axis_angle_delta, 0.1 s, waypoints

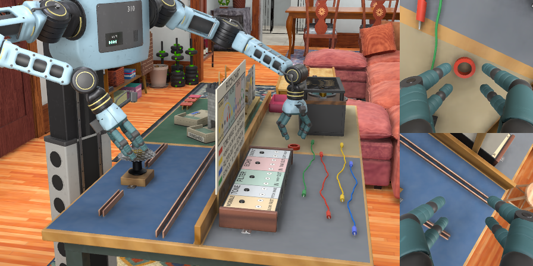R 374 -241 1009, 41 34 -85, 83 -53 18, 61, tips 19 -39 131, 19 39 131, -19 39 131, -19 -38 131. L 454 515 876, 0 0 -100, -69 -72 0, 44, tips 19 30 131, 19 -30 131, -19 -30 131, -19 30 131. Base. Camera 1351 -1287 1482, -56 77 -29, 81 59 -1

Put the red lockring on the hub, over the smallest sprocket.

right position: 0.0 0.0 0.0; rotation: -0.08 0.59 -0.80 0.7; gripper: 6.2; thumb: 0.0 -0.1 0.0; index: 0.0 0.0 0.0; middle: 0.0 -0.1 0.0; ring: 0.0 -0.1 0.0
left position: 0.2 0.2 -3.1; rotation: -0.90 -0.44 0.06 0.3; gripper: 4.4; thumb: 0.0 0.1 0.0; index: 0.0 0.0 0.0; middle: 0.0 -0.1 0.0; ring: 0.0 0.0 0.0
base: 0.0 0.0 0.0
